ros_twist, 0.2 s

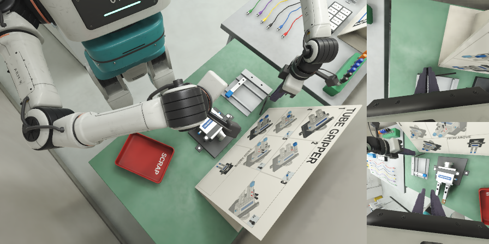R 431 100 212, -27 51 -82, 18 -81 -56, 18. L 492 394 34, 0 0 -100, 52 -85 0, 4. Base. Camera 605 -102 703, -28 20 -94, 51 86 3

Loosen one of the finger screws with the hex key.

right_twist: {linear: {x: 0.011, y: 0.005, z: -0.004}, angular: {x: 0.34, y: -0.73, z: 0.96}}
right_gripper: {position: 0.018}
left_twist: {linear: {x: 0.000, y: 0.002, z: 0.124}, angular: {x: 0.00, y: 0.00, z: 0.00}}
left_gripper: {position: 0.000}
cmd_vel: {linear: {x: 0.000, y: 0.000}, angular: {z: 0.00}}
